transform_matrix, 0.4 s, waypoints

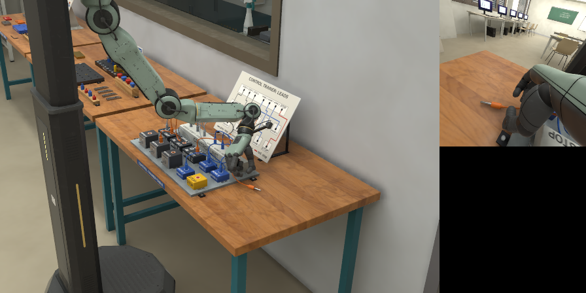R 480 -330 42, 0 -40 -92, -97 -21 9, 14, tips 22 33 129, 23 79 131, 8 53 90, -13 48 80. Base. Camera -595 -1842 1078, 48 76 -44, 85 -53 1
matrix: 0.224 -0.975 0.001 0.480 -0.894 -0.206 -0.399 -0.330 0.389 0.088 -0.917 0.042; gripper: 0.014; thumb: 0.022 0.033 0.129; index: 0.023 0.079 0.131; middle: 0.008 0.053 0.090; ring: -0.013 0.048 0.080
base: 0.000 0.000 0.000

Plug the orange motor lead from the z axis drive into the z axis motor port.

matrix: 0.275 -0.961 0.026 0.481 -0.879 -0.262 -0.398 -0.340 0.389 0.087 -0.917 0.032; gripper: 0.010; thumb: 0.022 0.036 0.127; index: 0.024 0.076 0.129; middle: 0.008 0.053 0.088; ring: -0.013 0.048 0.079
base: 0.001 0.000 0.000
